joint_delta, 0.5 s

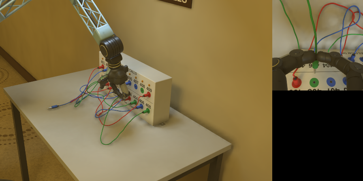R joints -7 53 -46 103 -110 -50 1, 713 -266 165, 21 11 -97, -19 98 7, 0, tips 0 -15 158, 30 123 158, 0 7 160, -30 123 158. Torso joints 663. Base. Camera 136 -1589 888, 40 81 -43, 90 -43 3

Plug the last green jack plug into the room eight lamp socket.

R494517497462484485536501t500504498i500500500m500494497r500500500 B500500500
